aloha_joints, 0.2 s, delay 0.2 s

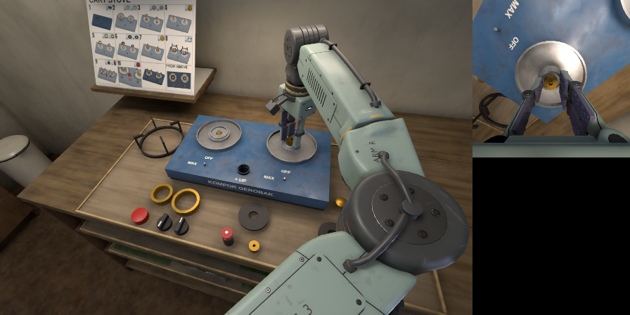R joints 24 99 -86 72 97 -96 72, 830 127 113, 0 0 -100, 40 91 0, 30. Torso joints 617. Base. Camera 390 -68 554, 49 46 -74, 62 -78 -8
[0.425, 1.726, -1.504, 1.248, 1.697, -1.682, 1.252, 0.25, 0.617, 0.000, 0.000, 0.000]

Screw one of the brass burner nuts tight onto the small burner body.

[0.424, 1.702, -1.473, 1.247, 1.667, -1.704, 0.321, 0.25, 0.618, 0.000, 0.000, 0.000]
